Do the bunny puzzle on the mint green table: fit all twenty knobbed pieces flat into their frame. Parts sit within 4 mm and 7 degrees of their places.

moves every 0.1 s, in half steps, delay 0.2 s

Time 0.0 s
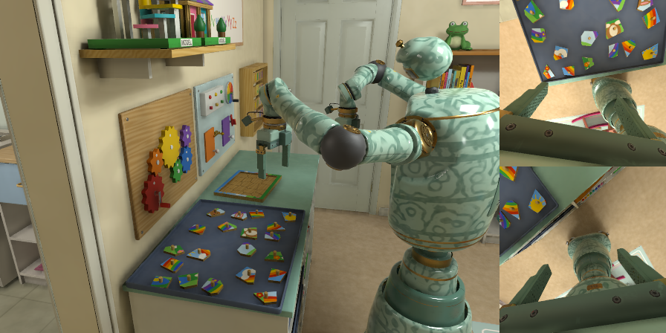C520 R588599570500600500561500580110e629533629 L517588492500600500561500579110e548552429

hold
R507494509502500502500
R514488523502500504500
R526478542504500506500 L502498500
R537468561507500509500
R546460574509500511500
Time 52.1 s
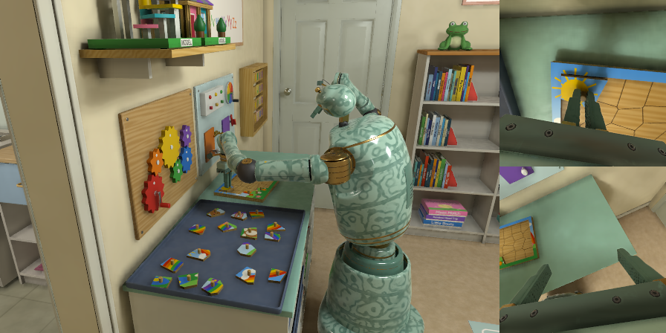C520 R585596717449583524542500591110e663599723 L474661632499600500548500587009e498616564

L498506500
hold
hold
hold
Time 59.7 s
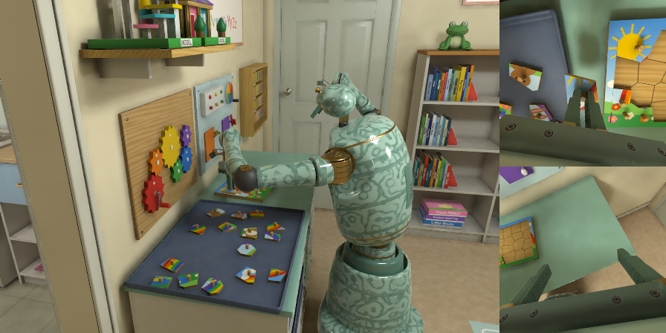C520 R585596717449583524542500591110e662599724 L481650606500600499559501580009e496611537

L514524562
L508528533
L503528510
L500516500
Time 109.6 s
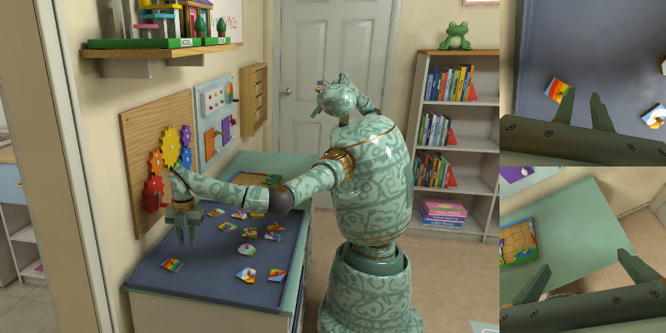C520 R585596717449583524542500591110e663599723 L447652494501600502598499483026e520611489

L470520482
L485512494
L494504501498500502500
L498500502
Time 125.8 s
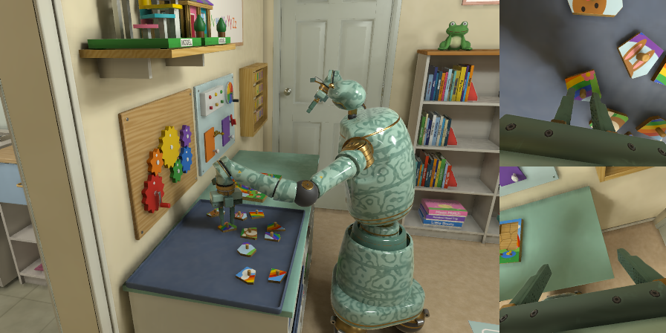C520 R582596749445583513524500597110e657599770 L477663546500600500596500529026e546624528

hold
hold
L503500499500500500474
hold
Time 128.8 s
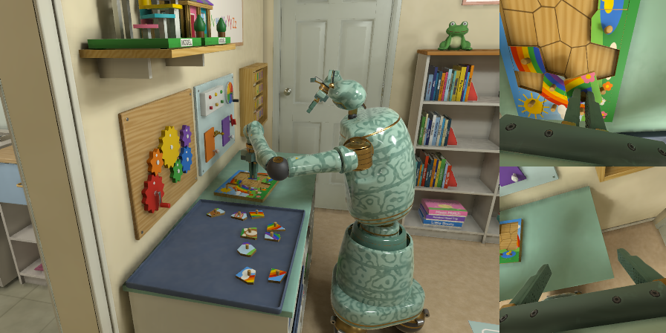C520 R582596749445583514524500597110e657599770 L506651641500600499583500444009e526616574

L529504596502526501500e507510587
L527510589500526500500e514514585
L522514575499524502500
L517520556501522503500
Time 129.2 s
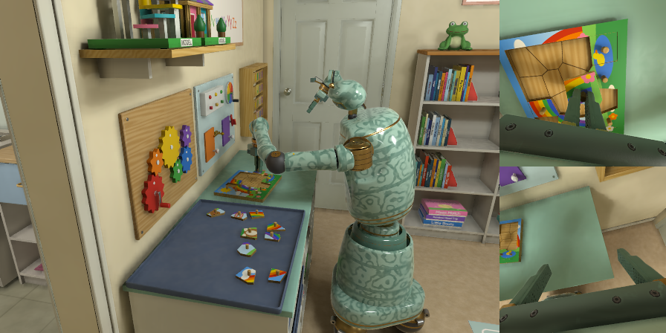C520 R582596749445583513524500597110e657599770 L512652662500600499570499429009e528617594

L509524530502516501500
L501526509
L500514500
hold
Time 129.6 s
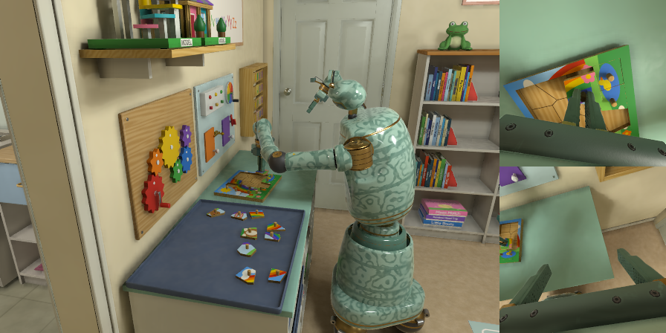C520 R582596749445583513524500597110e657599770 L514656670500600500561500421009e530620601

hold
hold
L501500498
hold
L501500498
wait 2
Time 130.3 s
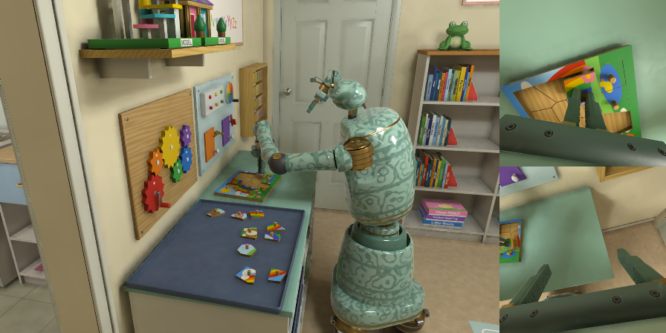C520 R582596749445583513524500597110e657599770 L514658670499600500562500421009e530622601

L498504499500502500500
L496512501
L497514501
L500512500
L504508501
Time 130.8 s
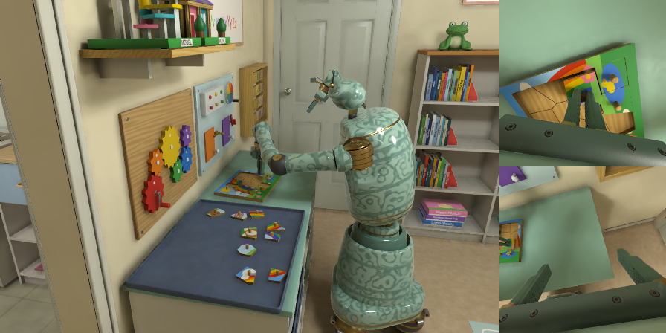C520 R582596749445583513524500597110e657599770 L513660670500600500561500421009e531624602

L506508500
L506508500
L504506499
hold
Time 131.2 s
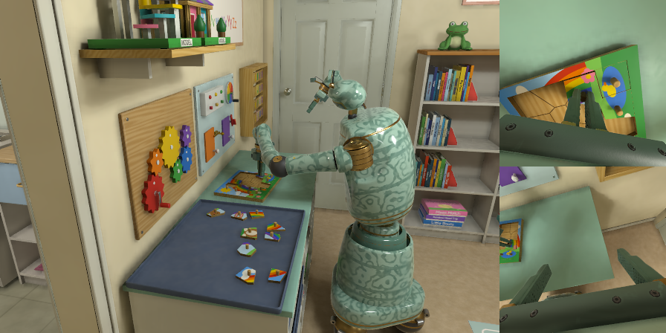C520 R582596749445583513524500597110e657599770 L514662670499600500561500421009e531626601

hold
hold
L500502500500500500517
hold
hold
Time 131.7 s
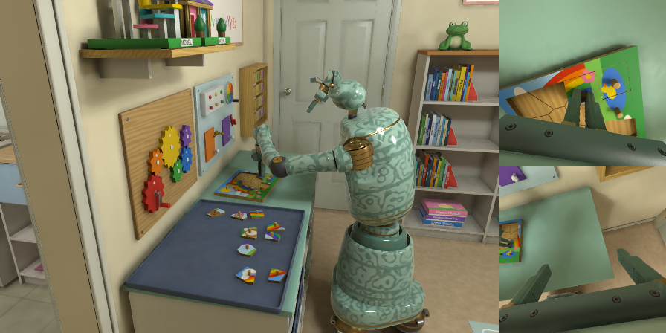C520 R582596749445583513524500597110e657599770 L515662670500600500561500421009e531626601

hold
L501488498
L501472498500496500500
L502458482500490500500
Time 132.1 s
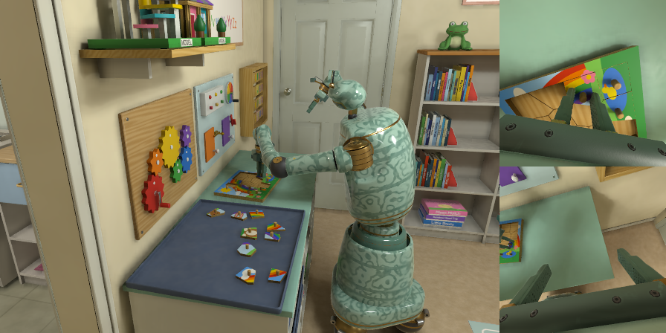C520 R582596749445583513524500597110e657599770 L514662670500600500561500421026e531626601

L503452453500480500500
L504458423500474500500e477468423
L504470404500472500500
L503484396500472500500
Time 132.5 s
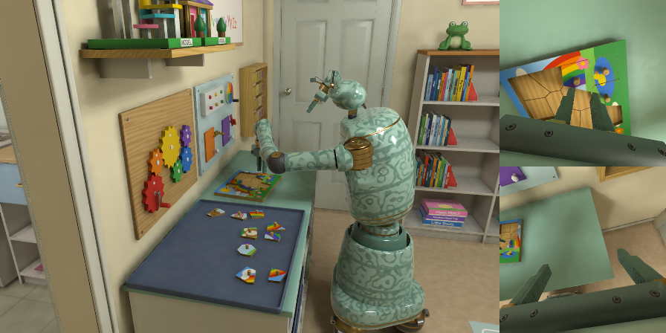C520 R582596749445583513524500597110e657599770 L515653661499600500571501429026e527618591

L504492392501472498500
L505498390499472497500e508494393
L505498390499472497500
L506498392499472497500
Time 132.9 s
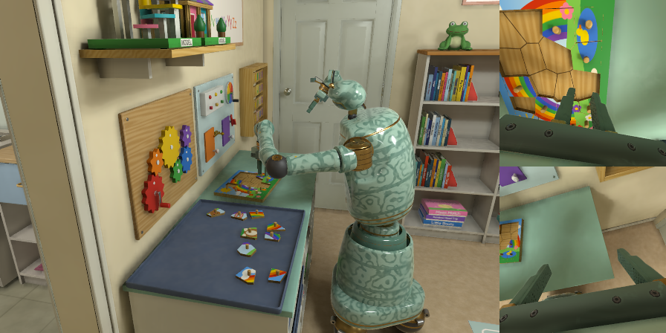C520 R582596749445583513524500597110e657599770 L515651640499600500583501444026e526615573

L506500392498472499500
L505500390500472500500
L505498390501472498500e547500404
L504498392499472497500
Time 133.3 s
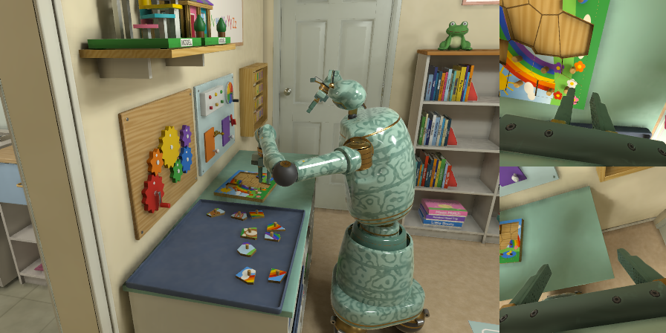C520 R582596749445583513524500597110e657599770 L516651617499600500593501462026e531614551

L504500392498472499500
L504498392500472500500
L507498391500472500500
L505500390498474499500
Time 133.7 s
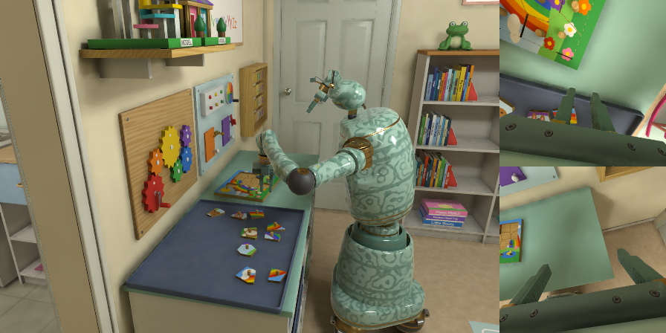C520 R582596749445583513524500597110e657599770 L516650593499600500599501483026e543613530

L504500392498474499500
L504498394498472499500
L506498394500472500500
L506500394500472500500
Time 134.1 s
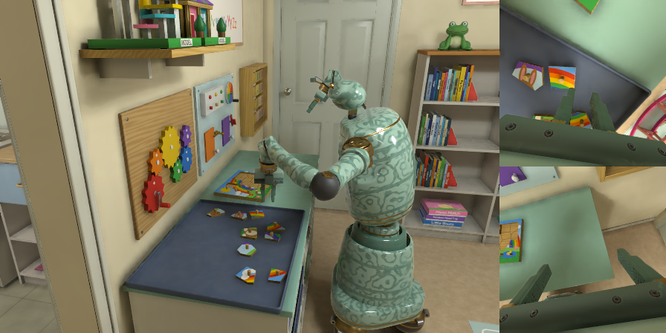C520 R582596749445583513524500597110e657599770 L517650569499600500600501504026e559610514

L504498394500474500500
L504498394498474499500
L506498394498472499500
L506498392500472500500
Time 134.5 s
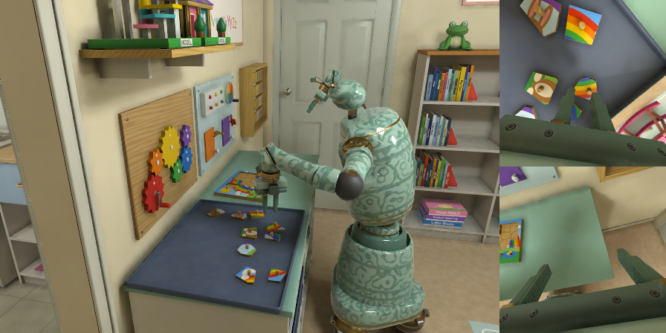C520 R582596749445583513524500597110e657599770 L517650543500600500596500527026e579605504

L504498392500472500500
L504500394498472499500
L505500396497474501500
L505498396499474502500
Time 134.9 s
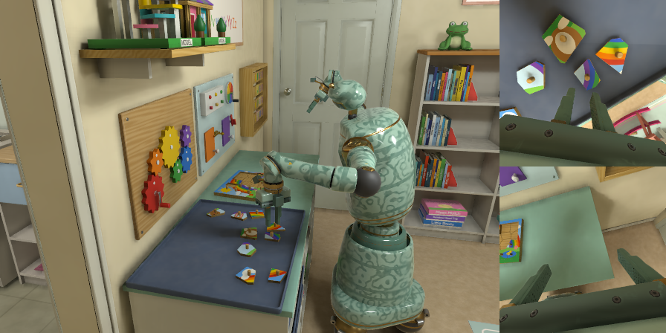C520 R582596749445583513524500597110e657599770 L518650522500600500589500545026e587602502

L504498394500472500500
L503500396500472500500e498508499
L503502396497474501500
L502508404497474501500
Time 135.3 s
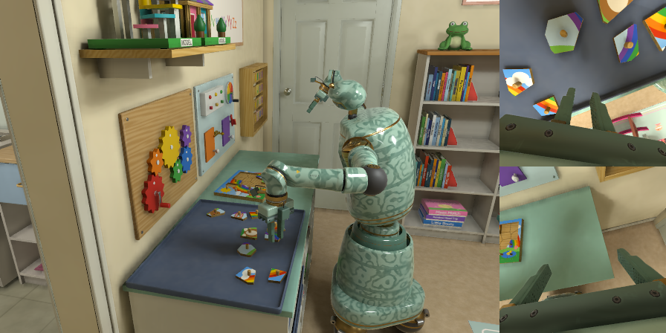C520 R582596749445583513524500597110e657599770 L519650495500600501576499564026e591601502

L502514418498472499500
L501518439498474499500
L501522460497478501500
L499518477497486501500
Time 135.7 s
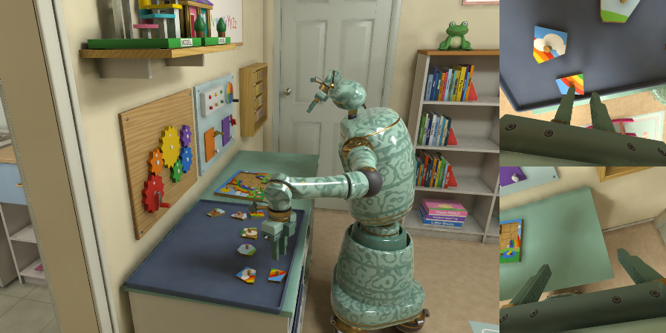C520 R582596749445583513524500597110e657599770 L519653478500600500563500577026e588602502

hold
L498502499500498500500
hold
hold
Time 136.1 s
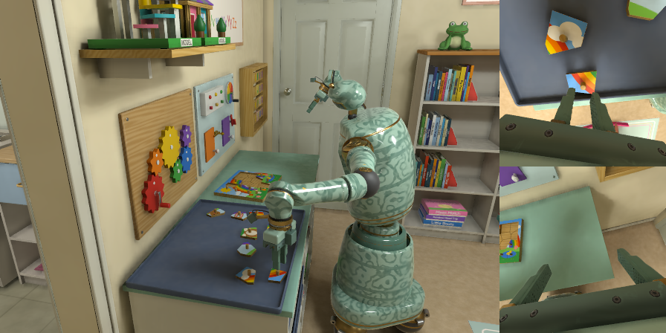C520 R582596749445583513524500597110e657599770 L519656474500600500556500583026e586603502

L497514503
L494530504
L497534503
L500526500
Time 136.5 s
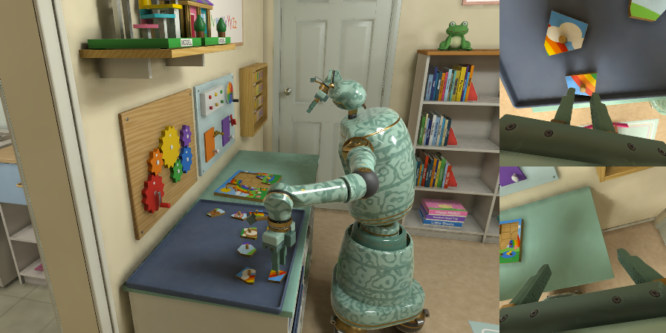C520 R582596749445583513524500597110e657599770 L518659474500600500556500583026e586603503

L500516500
L500508500
L500504500
hold
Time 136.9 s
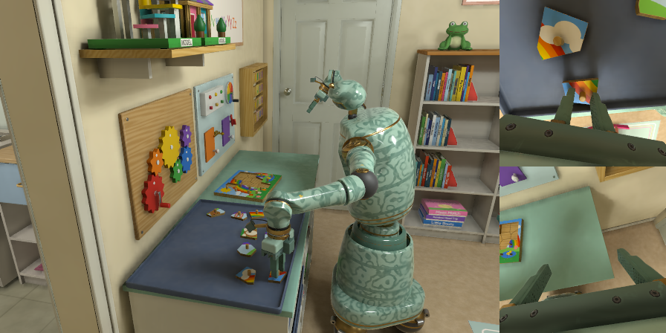C520 R582596749445583513524500597110e657599770 L518664474500600500556500583026e585604503

hold
L502498501500500500474
hold
hold
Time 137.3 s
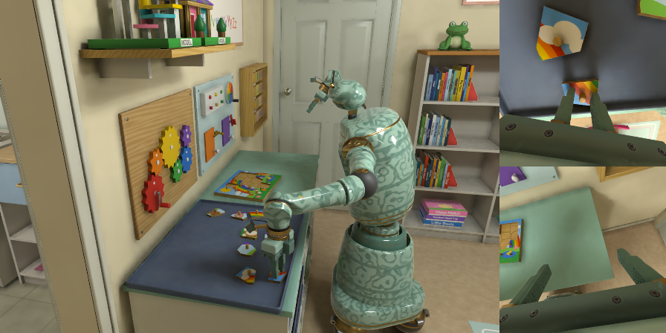C520 R582596749445583513524500597110e657599770 L518664474500600500556500583025e585604503

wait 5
L500498500
hold
hold
L501480503500504500500
L499460508500508500500
L494448532500516500500
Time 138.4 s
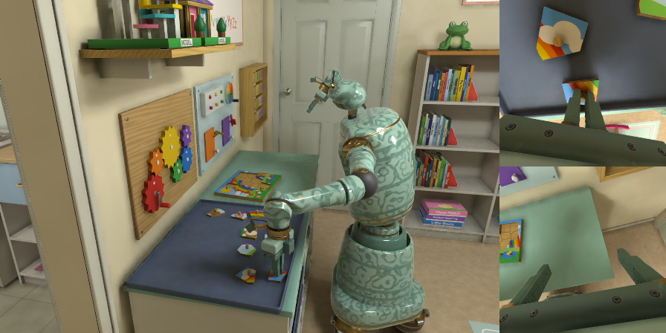C520 R582596749445583513524500597110e657599770 L518664474500600500556500583009e585604503

L487446559500526500500
L481458584500530500500
L476474599500530500500
L473488607503530499500
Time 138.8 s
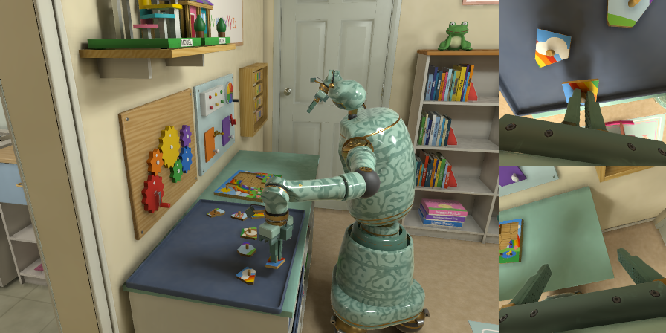C520 R582596749445583514524500597110e657599770 L516653481500600499566501575009e587602502

L475498608503528499500
L475502608503528499500
L474500609502530501500
L472500609500530500500
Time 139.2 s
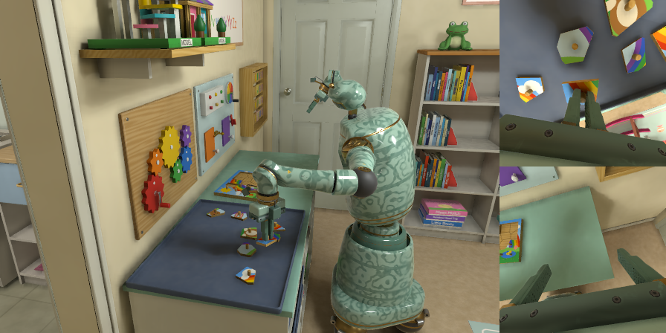C520 R582596749445583514524500597110e657599770 L511650504500600499581501558009e584603503

L472500609500530500500
L473500607501528498500
L476500606503528499500e441512527
L475500608502530501500e439508532
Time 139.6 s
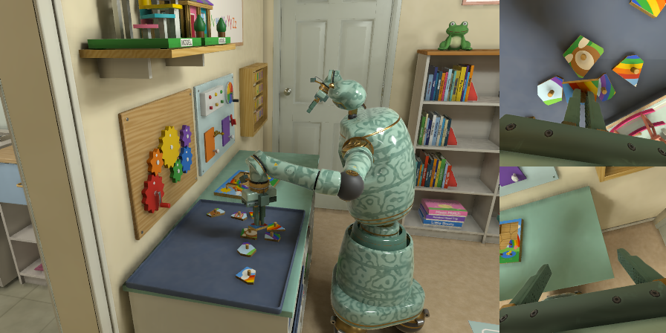C520 R582596749445583514524500597110e657599770 L505650528500600499592501538009e574607506

L473498607499530502500
L475500608500528500500
L475500608502528501500
L473500607502530501500
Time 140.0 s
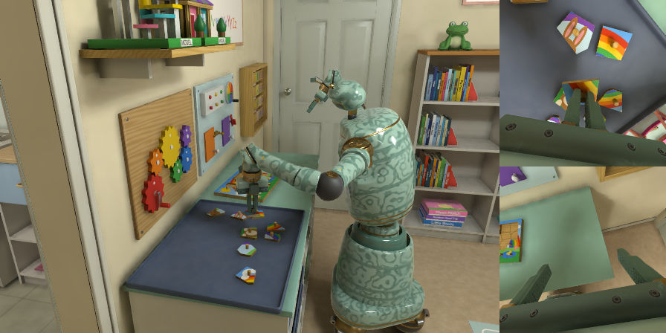C520 R582596749445583513524500597110e656600770 L500650552500600499599500517009e560610514

L474498605500530500500
L475498608500528500500
L475500608500528500500
L474500605501530503500
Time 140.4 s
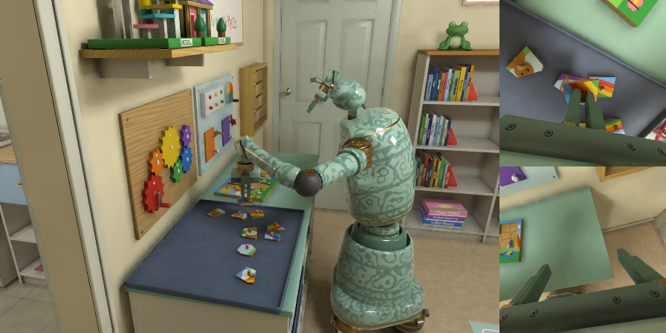C520 R582596749445583514524500597110e656600770 L493650579500600499600500491009e542613531

L476500606501530503500
L475498608502528501500
L473498607500528500500e464510602
L473498607499530502500
